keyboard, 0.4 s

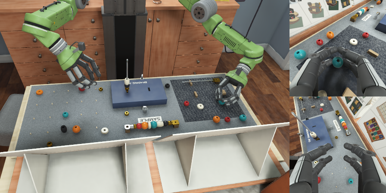R -162 573 641, 64 76 -12, -19 0 -98, 30, tips 18 -23 147, 18 23 147, -18 23 147, -18 -23 147. L 390 714 704, -54 57 -62, -76 -1 65, 0, tips 18 6 146, 18 -7 146, -18 -20 147, -18 21 146. Base. Camera 757, 4 71 70, 100 -6 0

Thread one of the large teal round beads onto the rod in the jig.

R> x1 L> a46 r51 w3 e3
